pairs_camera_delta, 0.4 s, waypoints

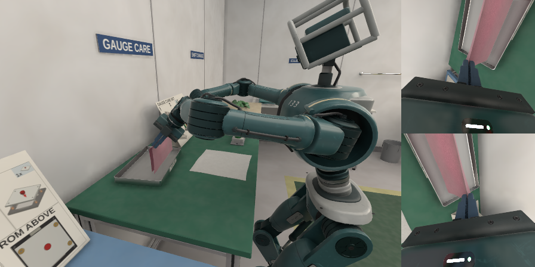R -147 -29 1012, -64 69 34, -76 -64 -11, 2. L -182 43 798, -64 69 34, 75 65 11, 2. Base. Camera 1324, -1 -94 -33

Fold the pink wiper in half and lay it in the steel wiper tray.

R: position x=-102 y=+4 z=+28 rotation rx=+2.1 ry=-4.9 rz=+13.0 grip=-2 | L: position x=-103 y=+4 z=+26 rotation rx=+1.9 ry=-5.2 rz=+13.1 grip=-2 | base forward=+0 left=+0 turn_left=+0.0
